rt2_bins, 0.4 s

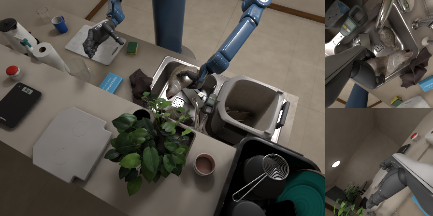R 504 -569 498, 100 8 4, 7 -99 9, 136, tips 21 -16 175, 30 148 177, 6 149 178, -18 150 173, -40 147 146. L 669 -214 269, -67 -62 -41, -30 -28 91, 40, tips 24 -44 174, 29 -106 178, 5 -105 178, -18 -104 172, -39 -115 155. Camera 1258 -505 1242, -41 12 -91, 32 95 -2

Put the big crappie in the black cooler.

0 128 128 128 128 128 128 0 128 128 128 128 128 128 128 128 128 128 128 128 128 128 128 128 131 137 128 126 128 208 127 128 127 128 128 128 128 128 128 128 128 128 128 129 128
